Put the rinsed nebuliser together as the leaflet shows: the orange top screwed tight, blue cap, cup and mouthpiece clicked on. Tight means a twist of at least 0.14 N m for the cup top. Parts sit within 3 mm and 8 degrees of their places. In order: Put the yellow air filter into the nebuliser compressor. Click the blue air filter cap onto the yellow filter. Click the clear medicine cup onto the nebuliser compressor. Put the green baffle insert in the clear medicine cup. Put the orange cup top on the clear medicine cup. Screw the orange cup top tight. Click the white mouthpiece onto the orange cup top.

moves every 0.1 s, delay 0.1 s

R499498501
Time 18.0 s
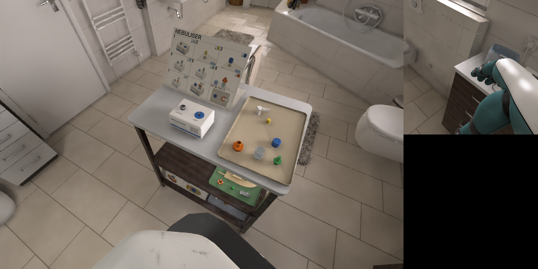C552 R654593253527589536596475489096t515488623i521606624m504606625r487607622l472604602e589609184 E542552

R499495501
R499488501e501489497
R498480502e500481499
R498474502e499475498
R498478502e498476497
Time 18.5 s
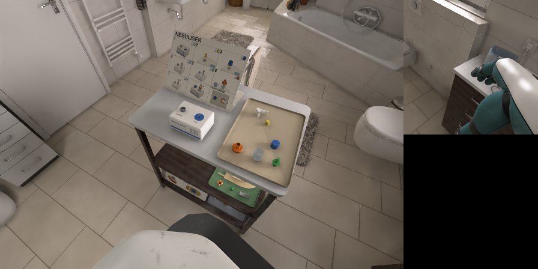C552 R654591253527589536596475489096t515488623i521606624m504606625r487607622l472604602e590609185 E542552

R499485501e498482495
hold
hold
hold
hold
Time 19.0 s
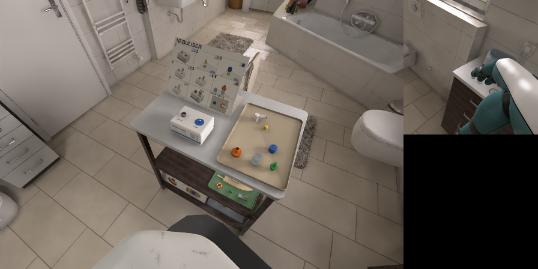C551 R655593253527589536596475489096t515488623i521606624m504606625r487607622l472604602e589610185 E542552

hold
hold
Rm500497500
Ri498500500m500480498r500487501l500497502
Ri496500500m501453483r500460494l502476507
Ri495500500m502444459r502439468l506444494
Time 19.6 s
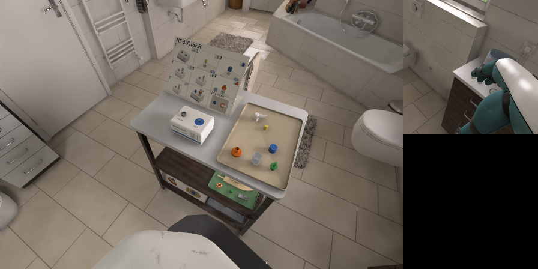C551 R655592253527589536596475489091t515488623i519606624m504583622r487590622l472598606e589610185 E542552

Rm502460454r503449451l507439465
Ri498500500m501484467r502476453l504462454
Rr501495474l501490464
Rm500500496l500501488
Rl501500498
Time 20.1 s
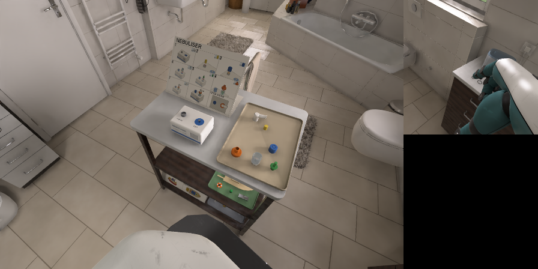C551 R655592253527589536596475489071t515488623i516605624m506543575r490540567l478538562e589610185 E542552

Rr500500499l501500498 B500501503
Rl501500498 B500503511
B500507522
Rl500501499 B501511532
B501514542
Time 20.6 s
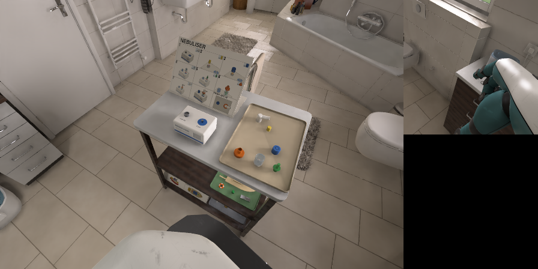C551 R654592253527589536596475489072t515488623i516605624m506544575r490540566l479539560e589610187 E542552

B501516552
B500519561
B500522567
B500524573
B500525578
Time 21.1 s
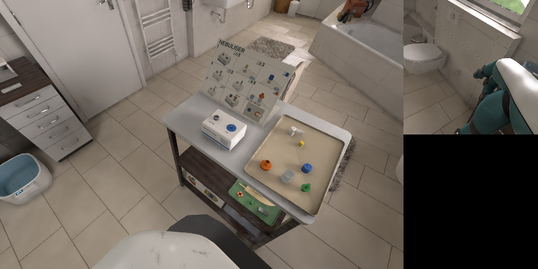C551 R654592253527589536596475489072t515488623i516605624m506544575r490540566l479539560e589610189 E542552

B500526582
B500527585
B500528587
B499528586
B499527583
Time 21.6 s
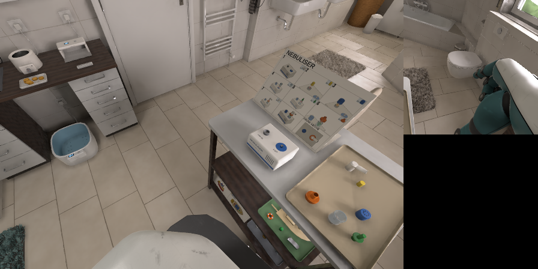C551 R654593253527589536596475489072t515488623i516605624m506544575r490540566l479539560e589610185 E542552

B500525579
B500524575
B500522570
B500520561
B501517553
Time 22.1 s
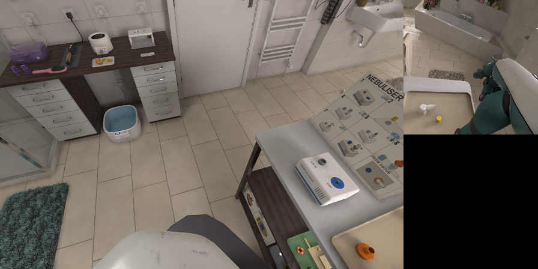C552 R655592253527589536596475489072t515488623i516605624m506544575r490540566l479539560e590609187 E542552

B501514545
B500511536
B500508525
B500505514
hold
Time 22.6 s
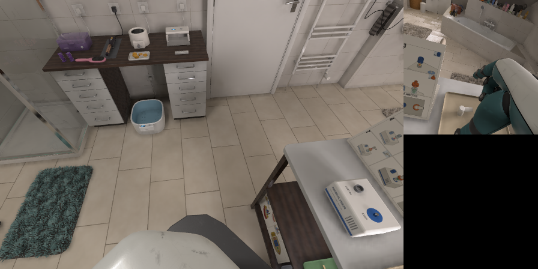C552 R655592253527589536596475489072t515488623i516605624m506544575r490540566l479539560e590609185 E542552

hold
hold
hold
hold
hold
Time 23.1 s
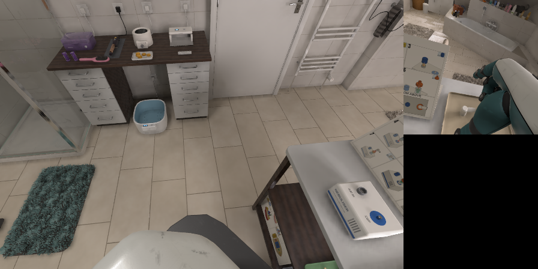C551 R655592253527589536596475489072t515488623i516605624m506544575r490540566l479539560e589610185 E542552

E495500
E478500
E451500
E419500
E388500
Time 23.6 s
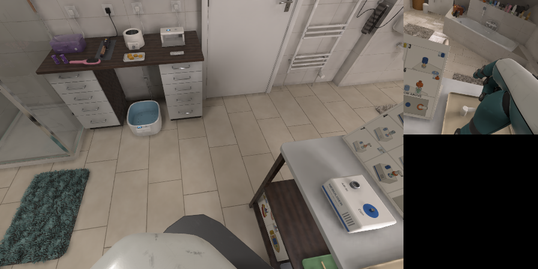C551 R649592277521589540597475504072t515488623i516605624m506544575r490540566l479539560e595610199 E534552

E363501
E344501
E333501
E332501
E341500
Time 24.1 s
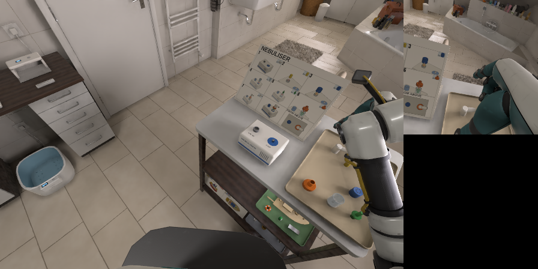C552 R575592368487589543566475571072t515488623i516605624m506544575r490540566l479539560e591609275 E489552

E358500
E383500
E414500
E448500
hold
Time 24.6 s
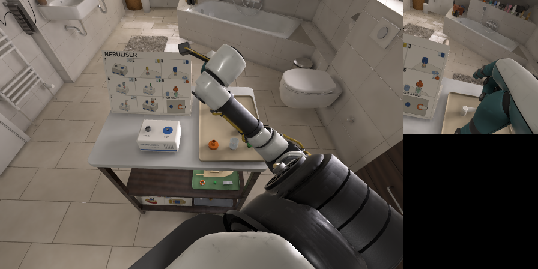C552 R490592387466589529517475595072t515488623i516605624m506544575r490540566l479539560e553609317 E456552

hold
hold
hold
hold
hold
R499506512499496497500t500505501i500495501
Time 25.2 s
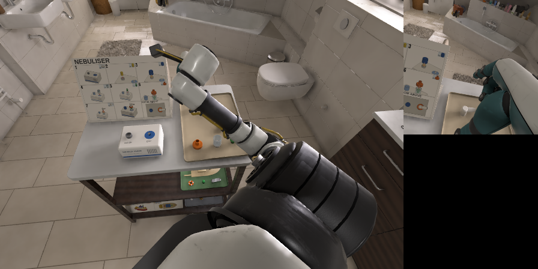C552 R481592386464589528512475596072t515488623i516605624m506544575r490540566l479539560e548609320 E453552

R500514526498491493500t500512501i500489501
R504521537497484488500t500513501i500487501
R507524538497478484500t500513500i500487500
R510525535498475481500t500512500i500487500
R512524531500474481500t500513500i500487500
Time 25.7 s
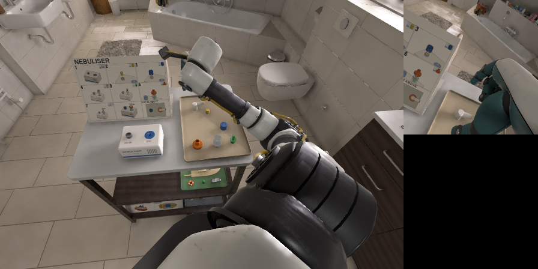C552 R485605403482597513474482595042t515507624i516584625m506544575r490540566l479539560e556599326 E453552

R513523526502474481500t500503500i500497500
R515524522504474481500t500512499i500489499m500500498r500500499l500500499
R516525518506474481500t500503500i500495500m501500500r500501500
R517527515508474482500t500503500m501500500
R519529512510475483500t500504500i500496500m500500501
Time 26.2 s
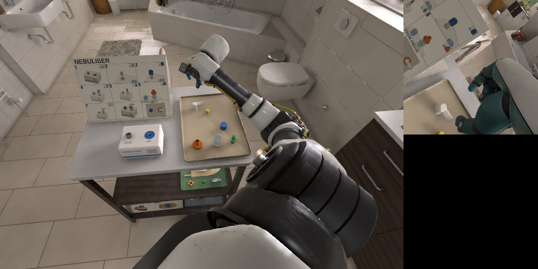C552 R493617413505598518434490574028t515516624i516575625m507544574r490541566l478539559e557596328 E453552

R520531510511475484500t501520496i502481496m500500498r500500498l501500498
R520534507512474485500t500505500i500495500m499500500r500499500l501500500
R519538505513475486500t500496501i499507501
R517541503513478489500r500500501
R512539501511483492500l500500501
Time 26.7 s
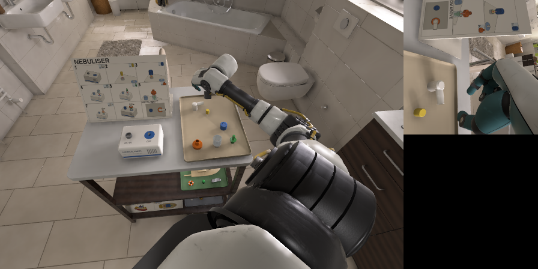C552 R503636418516589543408498538024t515520624i515574625m506544574r490540566l479539559e563597324 E453552

R507532500507490495500
R503524499503496498500
R500513499
hold
hold
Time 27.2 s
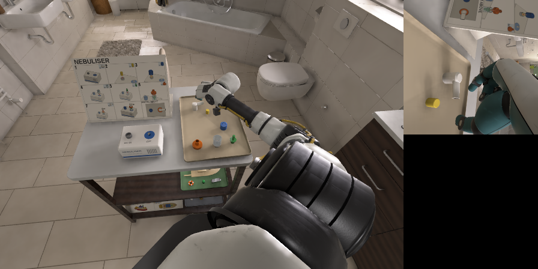C552 R505647419515586549405500530027t515518625i515576625m506544574r490540566l479539560e562602321 E453552

hold
hold
hold
R499496498
hold
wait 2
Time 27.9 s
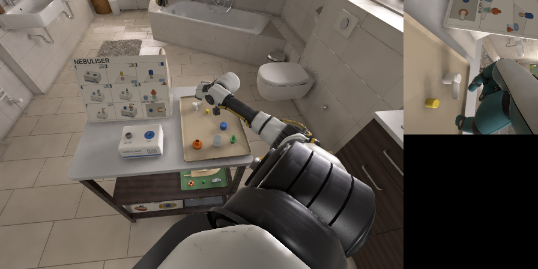C552 R505646419515586549405500530027t515518625i515576625m506544574r490540566l479539560e562601321 E453552

R503500502t500505500i500495500
R505503505500499500500
R504507504t500502500i500499500
R501513501t500510498i500492498m500500499r500500499l500500499
R500520499t500501500i500499500m500500501r500499500l500499500
R500524499t500508499i500492499m500500499r500500499l500500499
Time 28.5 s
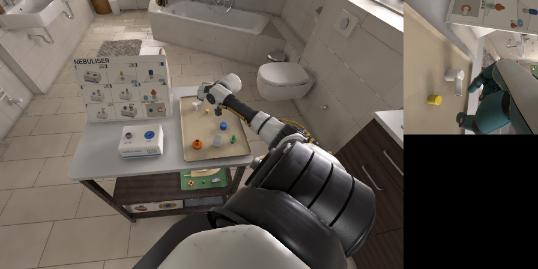C552 R507651420515586549404500529016t515525624i515570625m506543573r490540566l479539559e560603321 E453552

R500527499t500496501i500502501m500500501r500500501l500500501
R500527499
R500524499
R499517499
R499508499
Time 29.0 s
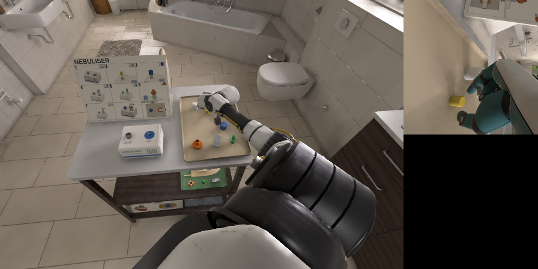C552 R507664421515586549404500529019t515523625i516571625m506543574r490540567l478539560e553608319 E453552

hold
R500499499
hold
hold
Rt500507500i500495500
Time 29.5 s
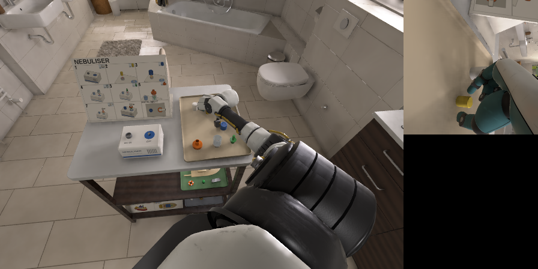C552 R507666421515586549404500529019t515523625i516571625m506543574r490540567l478539560e553609319 E453552

hold
Rt500507500i500495500
Rt500506500i500495500
Rt500505500i500495500
Rt500505500i500494500
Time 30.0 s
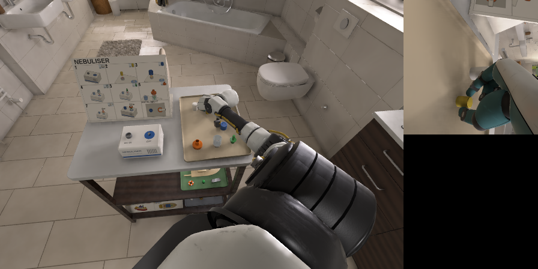C552 R507666421515586549404500529006t515532625i516564626m506543574r490540567l478539560e553609319 E453552

Ri500496500
Rt500505498i500495498m500500499r500500499l501500499
Rt500510496i501490496m500500497r500500497l501500497
Rt501514495i502487495
Rm500500497r500500497l501500497
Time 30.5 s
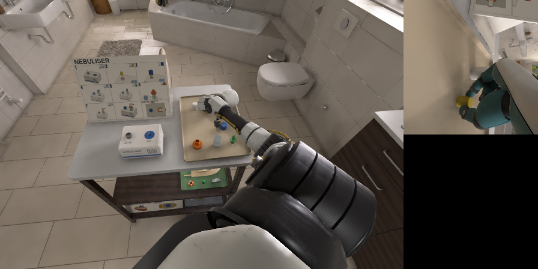C552 R507666421515586549404500529004t515534624i515561625m506544572r490540564l479539557e553609319 E453552

Rm500500497r500500497l501500497
Rm500500497r500500497
Rm500500497r500500497l500500498
Rm500500497r500500497l500500498
R499497498
R499492498m500500497r500501497l500501498
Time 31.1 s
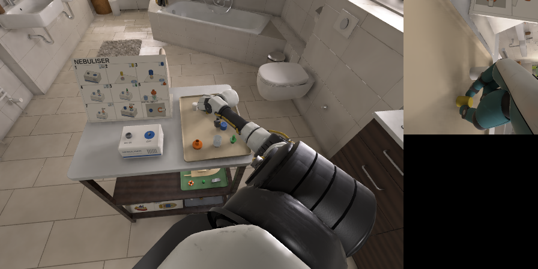C552 R507666421515586549404500529004t515534624i516561625m506544567r490540559l479539553e553609319 E453552

R499485498
R497474497500499500500m500500497
R493465494500498500500
R481457487500496500500m500501498r499501499l500501499
R469456479500495500500
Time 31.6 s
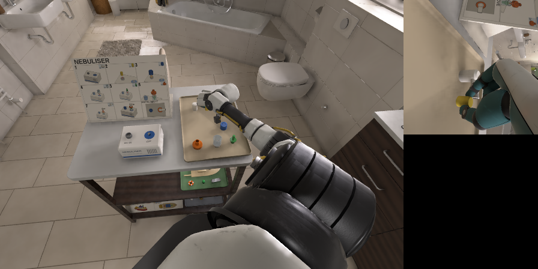C552 R505655419514586550404500527004t515534624i516561625m506544564r491541557l479540552e559605320 E453552

R457460473500493500500
R452467469500492500500r500502499l500501500
R448474467499491500500
R447479466499491500500
R447483466500491500500
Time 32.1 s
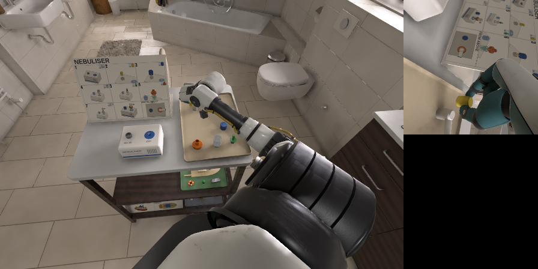C552 R480637403507586551401500513004t515534624i516561625m506545563r490543556l478542551e550611318 E453552

R447485466500491500500
R446488465500490500500
R445490465500490500500
R445493464500491500500
R445495464499492500500
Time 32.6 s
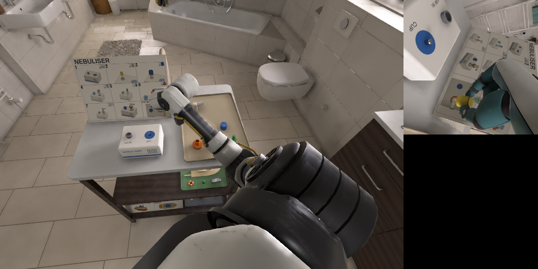C552 R453632386498585552400500496004t515534624i516561625m506545563r490543556l478542551e523621308 E453552

R446498465499493500500
R448501466500493500500
R455506470500495500500
R463510475500497500500
R475513483
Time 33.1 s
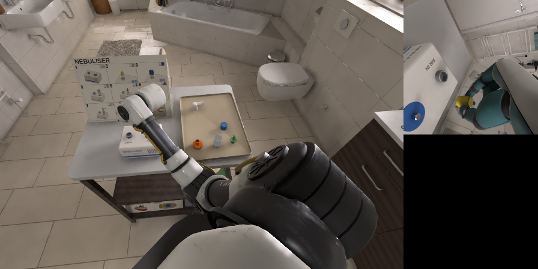C552 R430634372493586551401500487004t515534624i516561625m506545563r490543556l478542551e498622294 E453552

R486514489
R495509495
R498503497
hold
hold
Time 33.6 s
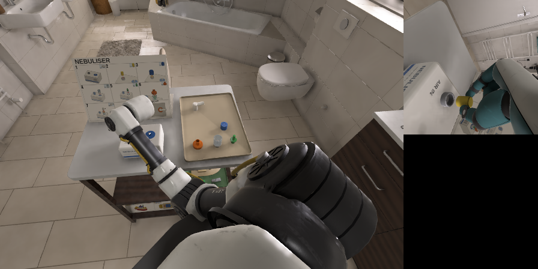C552 R424639368493586551401500486004t515534624i516561625m506545563r490543556l478542551e495622290 E453552

hold
R500499498
R501500498
R501502498
R501504498
R500505498
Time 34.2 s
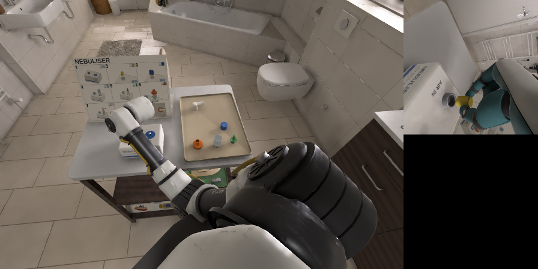C552 R424641368493586551401500486004t515534624i516561625m506545563r490543556l478542551e496622289 E453552

R500505499
R500504499
R500504499
R500504498
R500505498
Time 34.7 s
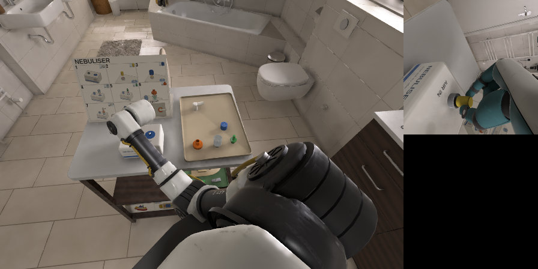C552 R424644368493586551401500486004t515534624i516561625m506545563r490543556l478542551e496622289 E453552

R500505498
R500504499
R500503499
R500502499
R500501498
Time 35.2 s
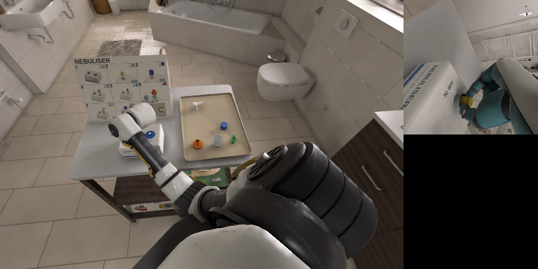C552 R424646368493586551401500486004t515534624i516561625m506545563r490543556l478542551e497623289 E453552

R500501498
R500502498
hold
R500499499500500500500
hold
R500499499
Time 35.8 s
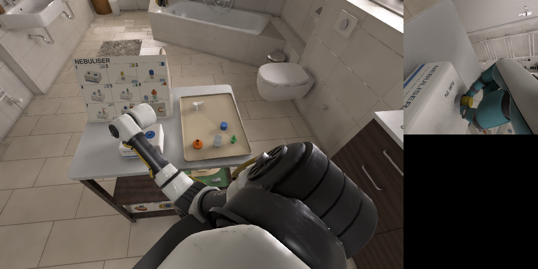C552 R424646368493586551401500486004t515534624i515561625m506545563r490543556l478542551e497623289 E453552

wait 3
R500498499t502512497i502489497
Rt501505499i501495499
R500497499t500499500i500501500
R499496499t500497500i500502500
R499491499t500495500i500504500
R500485498t500491500i500508500m500500502r500499502l500499501
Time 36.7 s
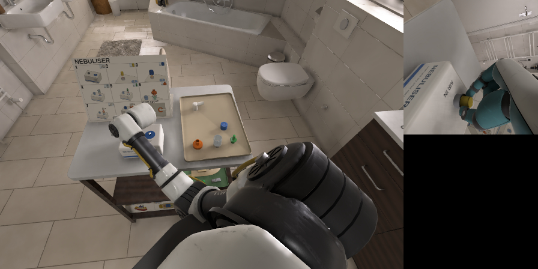C552 R424644368493586551401500486010t515530625i516565625m506545563r490543556l478542551e497623289 E453552

R500479498i499506500m500500504r500498506l501498505
R500477499t500495500m500500507r500499505l500499503
R500483499t500499500m500500506r500499503l501498505
Rr500500502l500499504
Rm500500502r500500502
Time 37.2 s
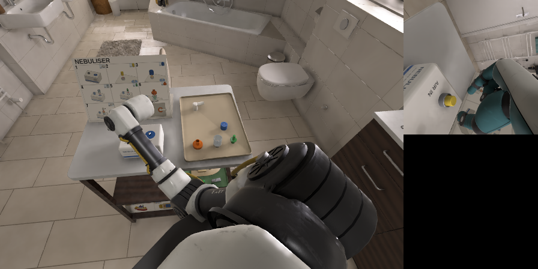C552 R424638368493586551401500486019t515524625i515570625m506545570r490541562l478539557e495622290 E453552

Rm500500502r500500502
Rm500500502r500500502l501500501
Rm500500502r500500502l501500501
Rm500500502r500500502
hold
R501499498r500499501
Rm500499501
hold
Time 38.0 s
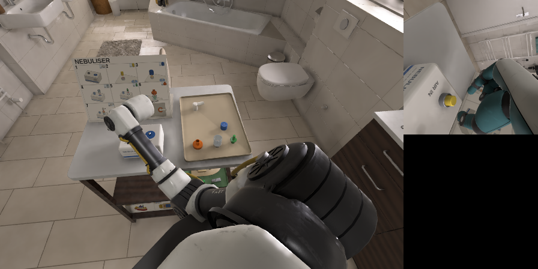C552 R425638368493586551401500486018t515524625i515570625m506543574r490540566l479539559e495622290 E453552

hold
Rt500499500i500501500m500500501
Rt500491502i501510502m499501512
Rt500479502i503522502m498513534
Rt500470499i506529499m497541546
Rt500473496i504523497m499554537
Ri506514497m502548517
